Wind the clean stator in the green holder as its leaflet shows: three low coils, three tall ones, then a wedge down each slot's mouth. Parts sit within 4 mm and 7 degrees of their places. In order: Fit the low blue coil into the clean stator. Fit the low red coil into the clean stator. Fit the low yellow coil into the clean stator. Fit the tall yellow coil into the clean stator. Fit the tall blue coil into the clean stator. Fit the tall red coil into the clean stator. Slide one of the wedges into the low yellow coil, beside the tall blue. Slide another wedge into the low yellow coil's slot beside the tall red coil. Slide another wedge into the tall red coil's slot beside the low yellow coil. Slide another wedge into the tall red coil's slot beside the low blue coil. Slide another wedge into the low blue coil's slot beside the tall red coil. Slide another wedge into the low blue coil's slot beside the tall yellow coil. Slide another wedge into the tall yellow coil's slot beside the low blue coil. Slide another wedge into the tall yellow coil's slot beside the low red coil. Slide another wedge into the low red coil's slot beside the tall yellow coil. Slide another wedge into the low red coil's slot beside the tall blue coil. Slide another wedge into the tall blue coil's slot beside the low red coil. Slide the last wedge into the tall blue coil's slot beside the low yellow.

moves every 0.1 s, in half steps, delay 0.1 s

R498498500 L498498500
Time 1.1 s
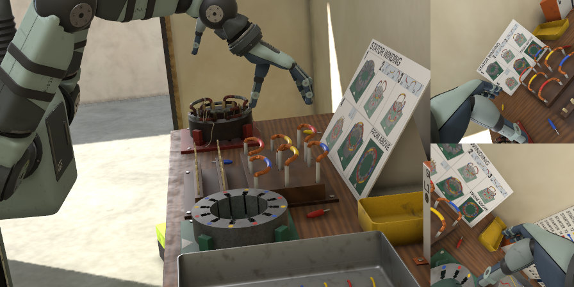C518 R522574546500600500600500499081t513490603i518589604m503590605r489590602e441519506 L493567645500600500400500501080t513510603i518411604m503411605r489410602e428513598

Rm500499500
Ri498500500m500484499r500491501
Ri496500500m500463488r500464495
Ri496500500m501453468r502446473
Ri497500500m502464463r502456456
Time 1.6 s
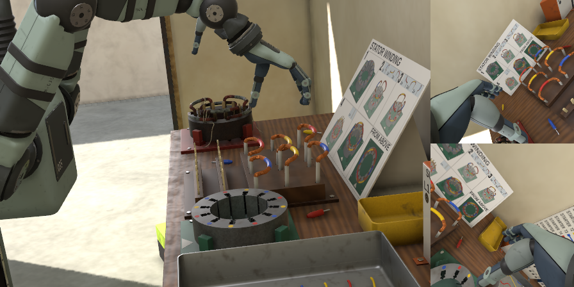C518 R522574546500600500600500499078t513490603i516589604m503572603r489577603e441519506 L493567646500600500400500501080t513510603i518411604m503411605r489410602e428513599

Rm501484473r502480460
Rm501496488
Rm500499494
Rm500500496r500500498
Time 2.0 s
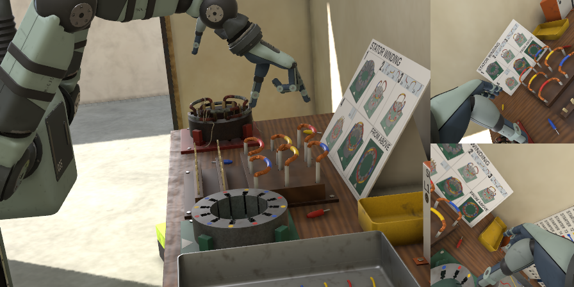C518 R522574546500600500600500499061t513489603i513589604m505537567r491534558e441519506 L493567646500600500400500501080t513510603i518411604m503411605r489410602e428513599

R496500498r500500499 L496500498
hold
Re506494499 Le506492499
Re508488497 Le510486497
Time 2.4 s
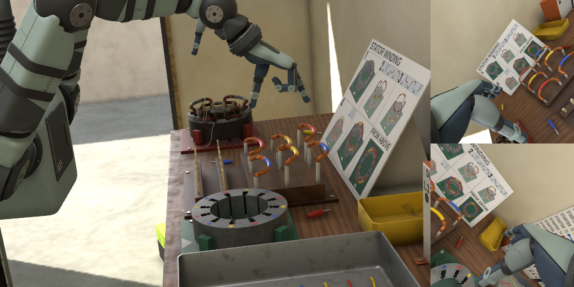C518 R522574545500600500600500499061t513489603i513589604m505537563r491534556e441519506 L493567645500600500400500501080t513510603i518411604m503411605r489410602e428513598

Re510484497 L498500500e512484498
R498502500e510484497 Le512482498
Re513480496 Le514480498
Re513478496 L498500498e515476496
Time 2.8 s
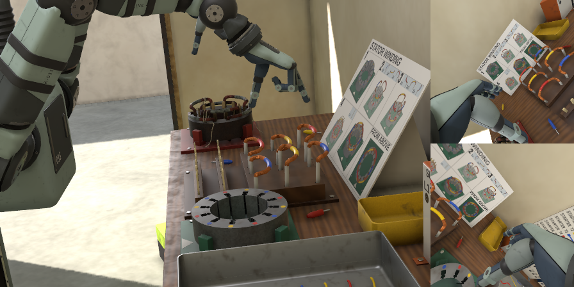C518 R522574546500600500600500499061t513489603i513589604m505537563r491534556e442515505 L493567646500600500400500501080t513510603i518411604m503411605r489410602e429509598

R498500498e515476496 L498500498e516474498
Re515474496 Le518472498
Re517472496 Le520470501
Re517472496 L498500500e520468501
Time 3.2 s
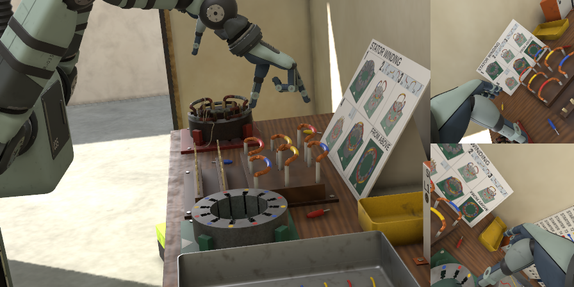C518 R522574546500600500600500499061t513489603i513589604m505537563r491534556e445509504 L493567645500600500400500501080t513510603i518411604m503411605r489410602e432503597

R496500500e516472498 Le522470503
Re516474498 Le522470503
Re518474498 Le522470505
Re518474500 Le522470505
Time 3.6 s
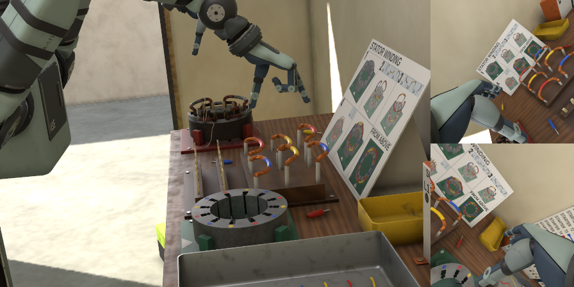C518 R522575545500600500600500499061t513489603i513589604m505537563r491534556e448503503 L493567646500600500400500501080t513510603i518411604m503411605r489410602e436496597

Re518474500 Le523470507
R496498500e518476502 Le523472507
Re518478502 Le523474507
Re518478502 Le523474509
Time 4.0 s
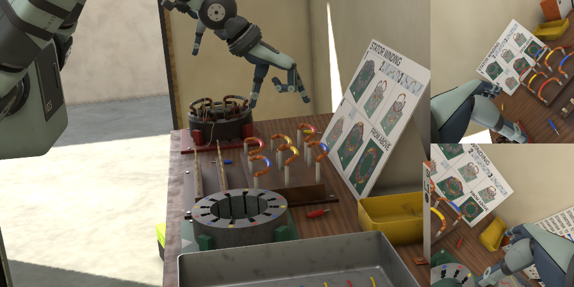C518 R522575545500600500600500499061t513489603i513589604m505537563r491534556e451497503 L493567645500600500400500501080t513510603i518411604m503411605r489410602e441489598

Re516480502 L498498498e521476509
R498498500e514484504 Le519482508
Re512488503 Le515484508
Re510490501 Le513488508
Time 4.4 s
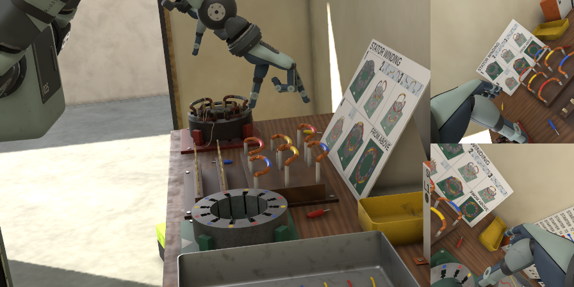C518 R522575545500600500600500499061t513489603i513589604m505537563r491534556e455492504 L493567645500600500400500501080t513510603i518411604m503411605r489410602e445484600

hold
R496496498e506494501 Le510496503
Re504494500 L498496498
hold
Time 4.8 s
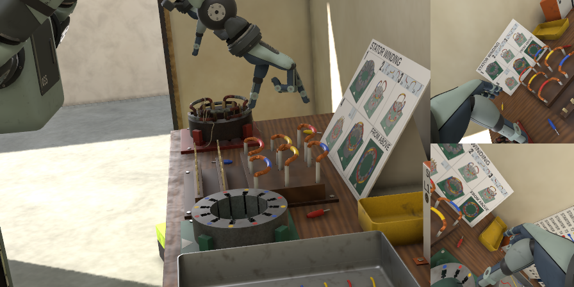C518 R522575546500600500600500499061t513489603i513589604m505537563r491534556e456490504 L493567645500600500400500501080t513510603i518411604m503411605r489410602e447481600

hold
R498498500
hold
hold
B500501501
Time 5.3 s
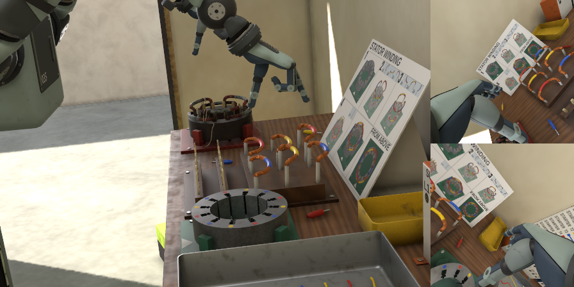C518 R522574546500600500600500499061t513489603i513589604m505537563r491534556e456489504 L493567645500600500400500501080t513510603i518411604m503411605r489410602e447481600

B500507509
B499518523
L497500508 B497531539
B495542553
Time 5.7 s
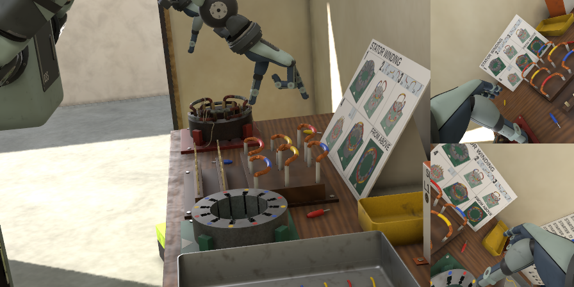C518 R523575555500600501600500503061t513489603i513589604m505537563r491534556e458489510 L489566653500600501400500496080t513510603i518411604m503411605r489410602e445481606

B494550563
B494553566
B494552566
B494547561
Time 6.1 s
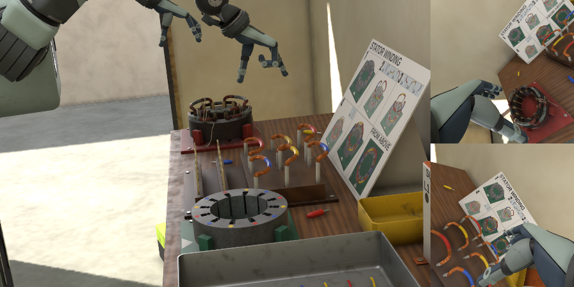C518 R517574607500600500597500522061t513489603i513589604m505537563r491534556e463489546 L465567697500600499403500477080t513510603i518411604m503411605r489410602e433481638

B495541553
B497531540
R503500492502500500500 B498520525
R503500492
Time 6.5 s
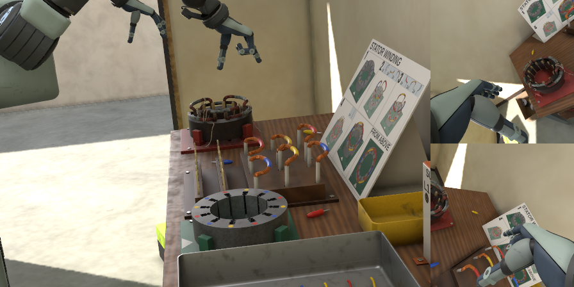C518 R508574640501600500594499535061t513489603i513589604m505537563r491534556e462489576 L444567722500600500407500464080t513510603i518411604m503411605r489410602e418481662

R503500490
hold
hold
hold
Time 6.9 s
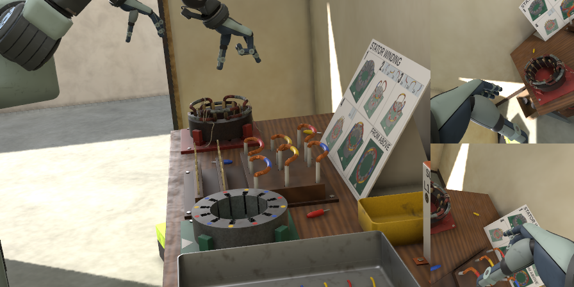C518 R508574641500600501593500537061t513489603i513589604m505537563r491534556e462489579 L442566723499600500407500463080t513510603i518411604m503411605r489410602e416481664

hold
hold
hold
hold
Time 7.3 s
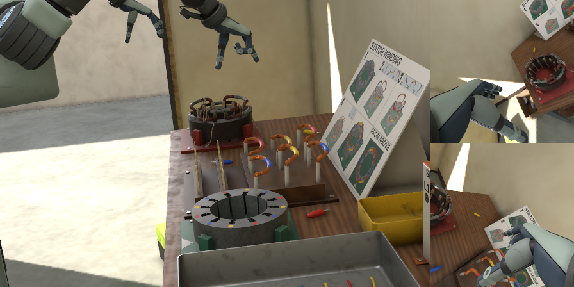C518 R507574643500600500593500537061t513489603i513589604m505537563r491534556e462489579 L441567725500600500407500462080t513510603i518411604m503411605r489410602e416481665

hold
Le496496503
Le472478511
L496498501e449464520
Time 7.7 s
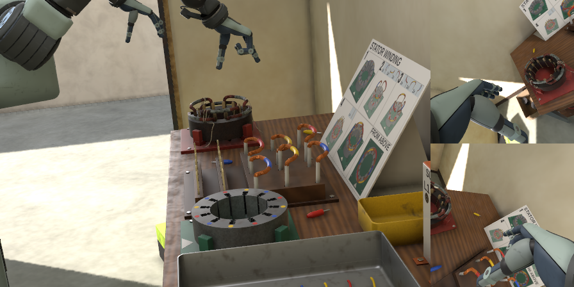C518 R507574643500600501593500537061t513489603i513589604m505537563r491534556e462489579 L442567724499600500407500463080t513510603i518411604m503411605r489410602e416480665

Le440462525
L498496498e436466528
Le435470532
Le435476536
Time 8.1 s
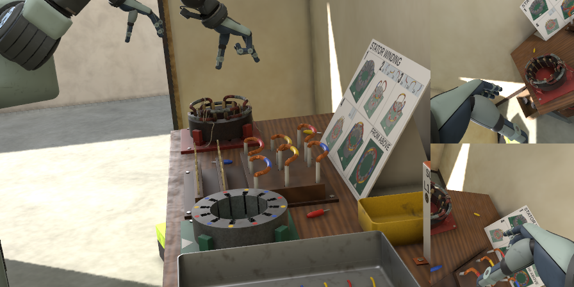C518 R507574643500600500593500537061t513489603i513589604m505537563r491534556e462489579 L442567724500600500407499463080t513510603i518411604m503411605r489410602e403472670

R499500496t500501500i500499500 L498496498e439484535
R502506484500502500500t500505501i500496501 L503496478e463488509
R504516464500506500500t500508501i500493501 L508498453
R512532433500512500500t500509498i500491497 L519498414502500498500
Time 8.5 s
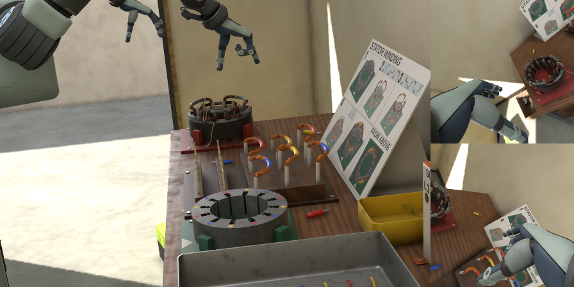C518 R507575641500600500593500536057t513492604i513586605m505537563r491534556e462490578 L442567721499600499407499463080t513510603i518411604m503411605r489410602e390468676

R520546404502516500500t500510492i500489492 L527498382
R522552388502518500500t500510488i500490488 L521498396
R523556384500518500500t500510489i500491490 L513500427
R520556388500518500500t500510493i500491494 L504500466
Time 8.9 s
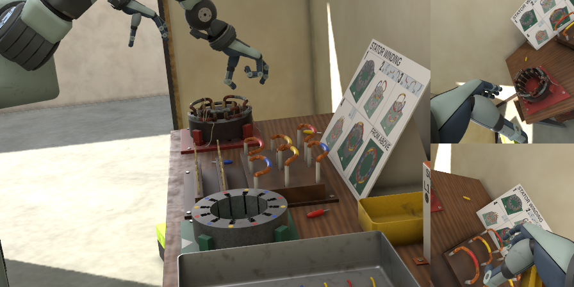C518 R512586620500600501597500524036t513506595i513571595m505537563r491534556e466492568 L447567700500600501407500463080t513510603i518411604m503411605r489410602e392467659

R519554394500518500500t501510497i501490498 L499500494
R519556398500518500500t501509498i501491499e521538432
R518556402500518500500t501504500i501495500e518542438
R515550425500514500500t500502500i500495500
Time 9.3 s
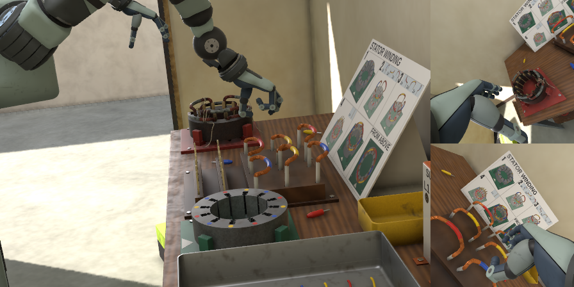C518 R516599596500600501599500510019t514517591i514560592m505537563r491534556e471498553 L447567698500600500407500463080t513510603i518411604m503411605r489410602e393467655

R508546451500508500500t500504500i500497500
R503540476500504500500t500501500
R499534496t500503500
R498522502t500500499i500498499
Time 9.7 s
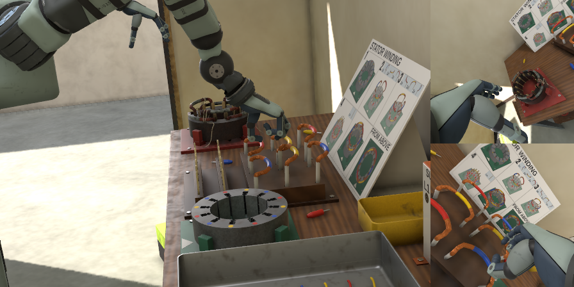C518 R518609587500600501600500505015t514520591i514557592m505537563r491534556e473505547 L448567697500600500407500463080t513510603i518411604m503411605r489410602e393467655

R498510502t500507498i501491497m500500498r500500498
R498502500t500501500i500499500m501500500r500500499
Rt500504499i500497499m500500499
Rt500499501i499504501m500500501r500500501
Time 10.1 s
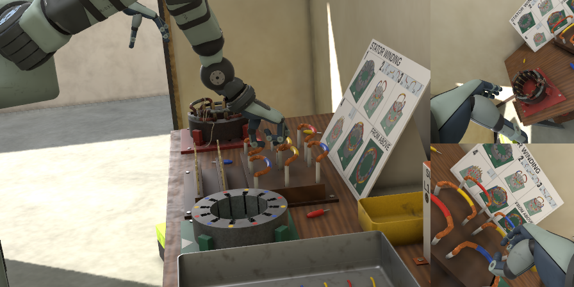C518 R519611587500600501600500505009t514524590i515553591m505537562r491534555e474508548 L448567698500600500407500463080t513510603i518411604m503411605r489410602e393467655

hold
hold
hold
R496498501
R494496501 L496498501
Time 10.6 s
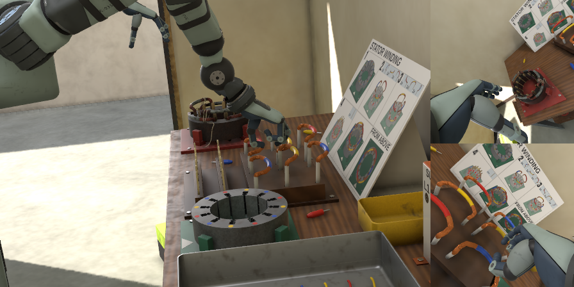C518 R519611587500600501600500505011t514523591i514556591m505537562r491534556e474508548 L448567698500600500407500463080t513510603i518411604m503411605r489410602e393467655

hold
hold
hold
R500522500
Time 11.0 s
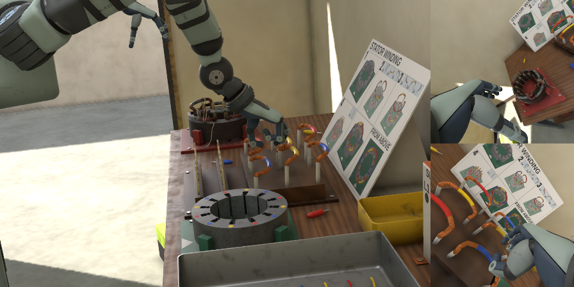C518 R518611587500600501600500505011t514523591i514556591m505537562r491534556e474507548 L447567698500600500407500463080t513510603i518411604m503411605r489410602e392467655

R500544500
R498550500
R498544500
R498524500500500500500
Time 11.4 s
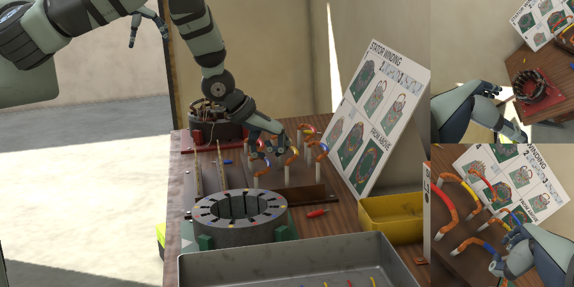C518 R518619587500600501600500505011t514523591i514556591m505537562r491534556e477513550 L447567698500600500407500463080t513510603i518411604m503411605r489410602e393467655

hold
hold
Rt500502500i500499501
Rt501505500i501495501
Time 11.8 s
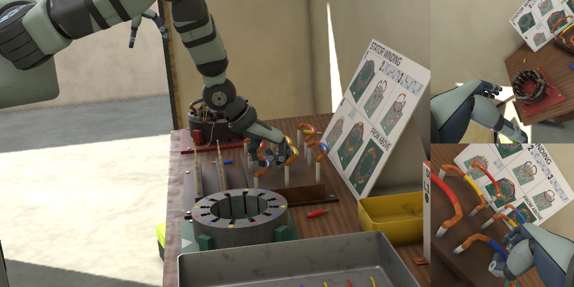C518 R518622587499600501600500505011t514523591i514556591m505537562r491534556e478515551 L447567698500600500407500463080t513510603i518411604m503411605r489410602e392467655

Ri501495500
Ri500494500
Ri500494500
Rt500496500
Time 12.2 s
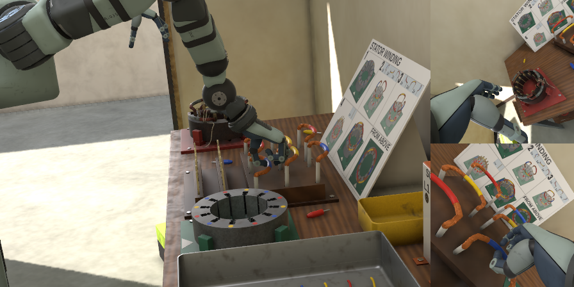C518 R518622587499600501600500505005t515527591i515552592m505537562r491534556e478515551 L447567698500600500407500463080t513510603i518411604m503411605r489410602e392467655

Ri501494500
Ri501494499
Rt500504498i501496497r500500499
Rt501512495i502492494m500500498r500500498
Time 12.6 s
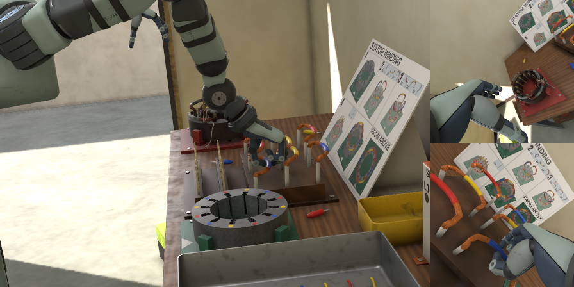C518 R518622587500600501600500505005t515524591i516545592m505537562r491534556e478515551 L447567698500600500407500463080t513510603i518411604m503411605r489410602e392467655

Rt502517492i503488491m500500497
Rt502516492i503487491r500500497
R498496500t502516492i503486491m500500497
R498480500r500500498
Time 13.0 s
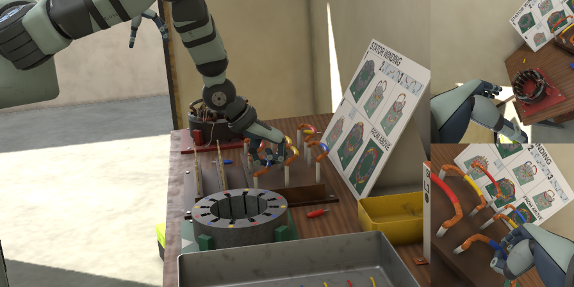C518 R518622587499600501600500505000t515528589i516543591m505537560r491534553e478515551 L447567698500600500407500463080t513510603i518411604m503411605r489410602e392467655

R498460500i503486490m500500497r500500498
R498442500r500500498
R498428500
R498408500500498500500m500500498r500501498e469446474
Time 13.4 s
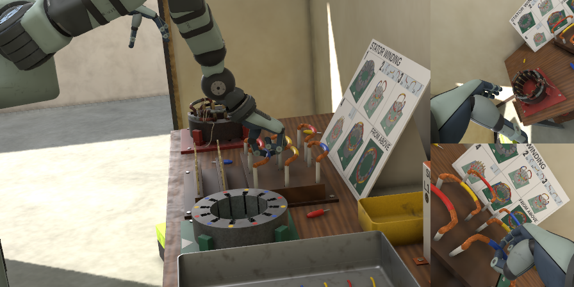C518 R518615587500600501600500505000t515528590i516543591m505537557r491534551e476510549 L448567698500600500407500463080t513510603i518411604m503411605r489410602e392467655

R496396498500494500500e461442461 L496500501
R488406482500474500500
R476432465498448500500m500500498r500501498
R468464450500426500500e438498385
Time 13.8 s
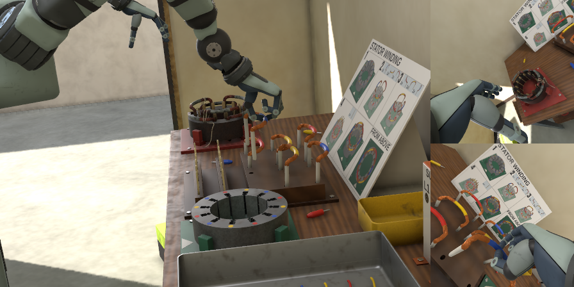C518 R517595585500600501599500514000t515528590i516543591m505537555r491535549e467498538 L447567698500600500407500463080t513510603i518411604m503411605r489410602e393467655

R463484441502412500500
R461494439502406498500
R461498441500406498500
R461498443500406498500
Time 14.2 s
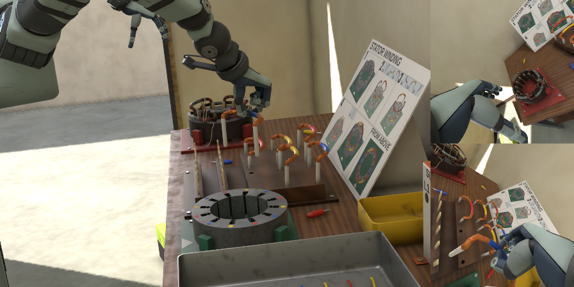C518 R510590573499600502572499569000t515528590i516543591m505537553r491536547e452501514 L447567698500600500407500463080t513510603i518411604m503411605r489410602e393467655

R461500443500408498500
R464510447500418500500
R469522456498434500500
R481532473498460500500
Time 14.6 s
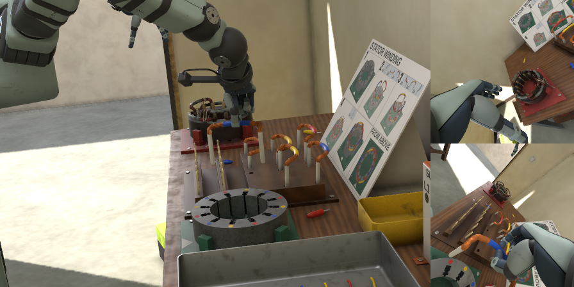C518 R502591561500600502513498599000t515528590i516543591m505537553r491536547e449503509 L447567698500600500407500463080t513510603i518411604m503411605r489410602e393467656

R491534491500484500500
R496526500
R498512500498500500500
hold
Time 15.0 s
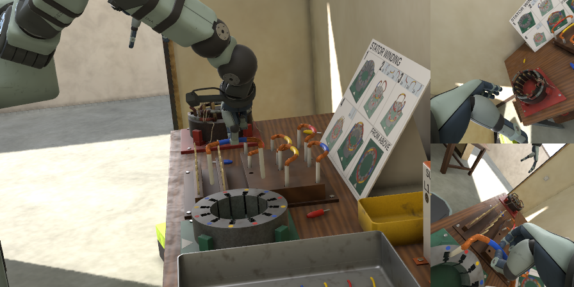C518 R500598558500600502495498600000t515528590i516543591m505537553r491536547e453505511 L447567698500600500407500463080t513510603i518411604m503411605r489410602e393467655

R496498501
hold
hold
R494506503
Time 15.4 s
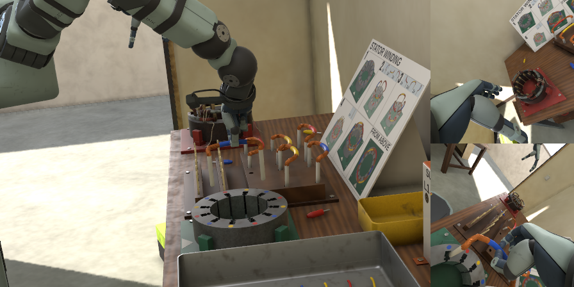C518 R500599558500600502495498600000t515528590i516543591m505537553r491536547e453505512 L447567698500600500407500463080t513510603i518411604m503411605r489410602e393467655

R491516507498500500500
R491528509
R493534507498500500500
R496530503
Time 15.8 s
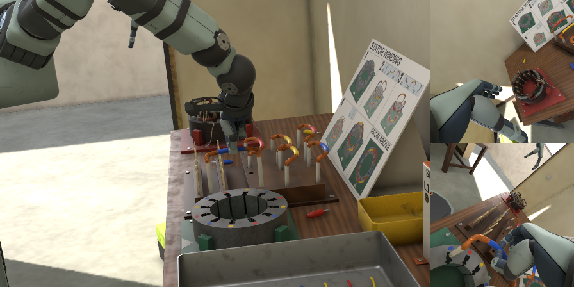C518 R498604559499600501495499600000t515528590i516543591m505537553r491536547e455507512 L447567698500600500407500463080t513510603i518411604m503411605r489410602e393467655

R498524502
R498530500
R496540501e516534500
R496546501e518536502
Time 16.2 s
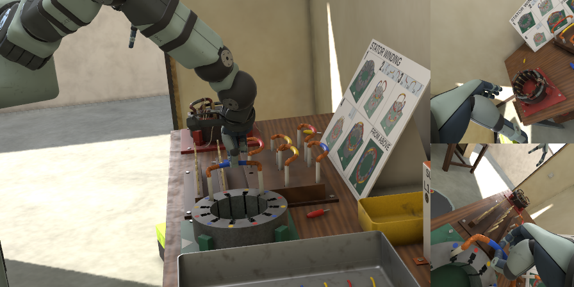C518 R498610559499600500495500600000t515528590i516543591m505537553r491536547e458511513 L447567698500600500407500463080t513510603i518411604m503411605r489410602e393467655

R496546500
R498536502
R498524502
R496512501
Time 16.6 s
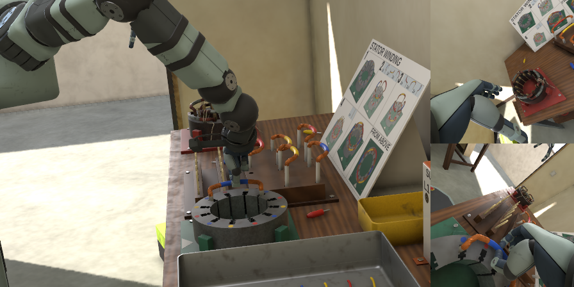C518 R498620559499600500495500600000t515528590i516543591m505537553r491536547e462517514 L447567698500600500407500463080t513510603i518411604m503411605r489410602e393467655

hold
hold
R498496500t502512494i502489492m500501500
Rt501504499i501496498
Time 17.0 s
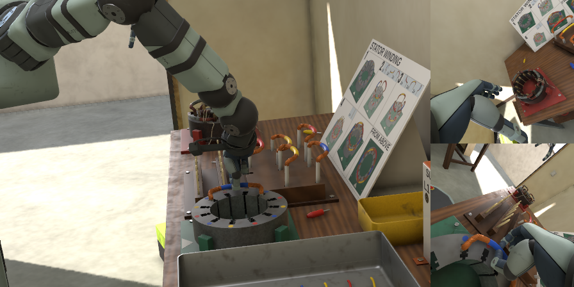C518 R498622559500600500495500600000t514528590i516543591m505537553r491536547e462519515 L447567698500600500407500463080t513510603i518411604m503411605r489410602e393467655

R498494502500500500500t500499500i500500501m500499500
Ri500501500m500499500
Rt500500499
R498494500t500499499i500501499
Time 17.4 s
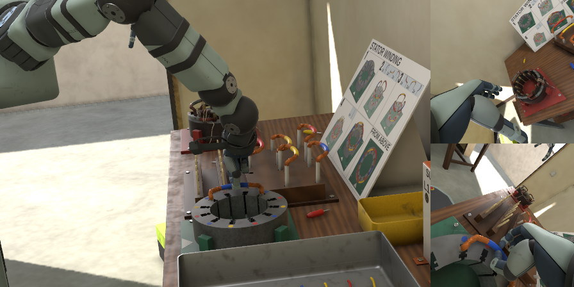C518 R498621559499600500495500600002t514527590i516545592m505537553r491536547e462518515 L447567698500600500407500463080t513510603i518411604m503411605r489410602e393467655

R498476500t500497499i499503499
R498456502t500493500i499509499m500500503r500499502
R497432506500504500500t499493501i498511500m500500505r500499504
R500420516500512500500t500497501m500500506r500498505
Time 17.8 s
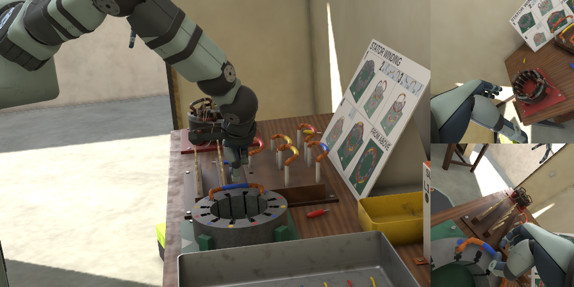C518 R498615559499600500495500600009t514522590i515550591m505536555r491535548e460515514 L447567698500600500407500463080t513510603i518411604m503411605r489410602e393467655

R510432548500534500500t500500501m500500505r500499505
R520460579500558502500t500503500i500501500m500500504r500500504e496494500
R529482604500576502500m500500503r500500503e522502521
R531494619498586502500e547494558
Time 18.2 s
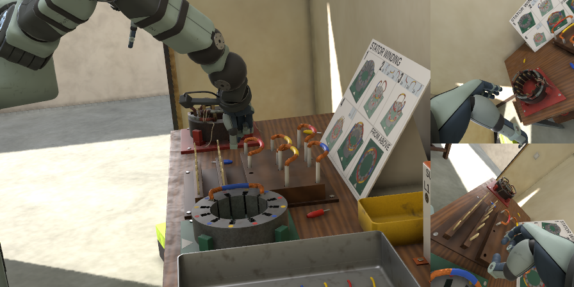C518 R501603569499600501520500598013t514521591i514557591m505536560r491534553e456509512 L447567698500600500407500463080t513510603i518411604m503411605r489410602e393467655

R533498623498588500500
R531500623500588498500e567482625
R528500616502584498500e560486649
R526500614502580500500e547490675
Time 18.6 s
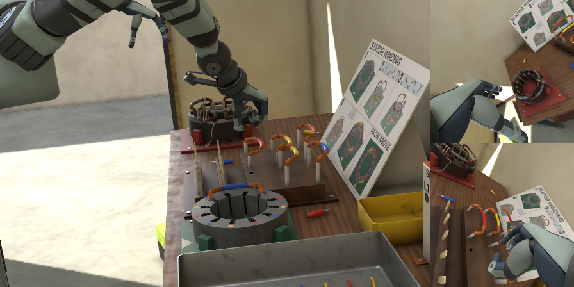C518 R509602594498600500575501566012t514522590i515557591m505536562r491534555e468506531 L448567698500600500407500463080t513510603i518411604m503411605r489410602e393467655

R524516602500572500500e530508677
R521540591500564498500e522540664
R512558564500546498500
R504566533500524498500
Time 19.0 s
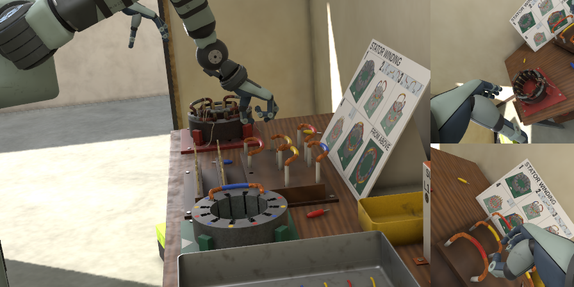C518 R516608618499600502599501513012t514522590i515557591m505536562r491534555e476508567 L447567698500600500407500463080t513510603i518411604m503411605r489410602e393467655

R501560508500510500500
R498546498
R498528498
R498514500
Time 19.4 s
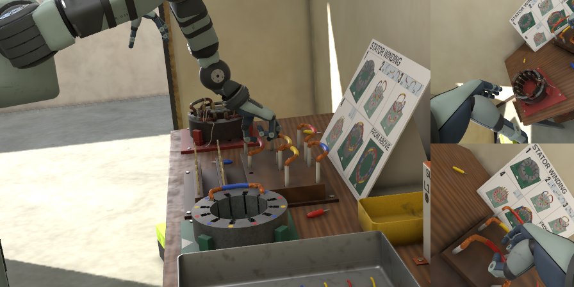C518 R516620621499600501600501505012t514522590i515557591m505536562r491534555e478518578 L447567698500600500407500463080t513510603i518411604m503411605r489410602e393467655

R498506500
hold
hold
L498498498
hold
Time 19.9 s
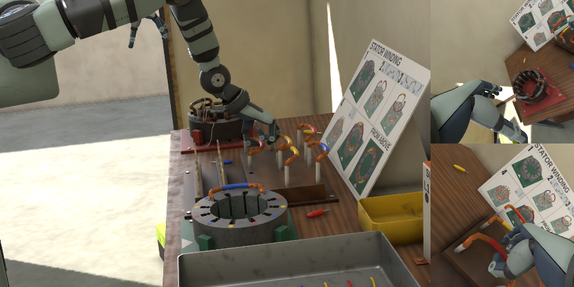C518 R516621621499600501600501505012t514522590i515557591m505536562r491534555e478520578 L447567698500600500407500463080t513510603i518411604m503411605r489410602e393467655

hold
R498498498
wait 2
Rt500499500
R500500500500500498500t500503500i500496500
R502502500t500504500i500495500
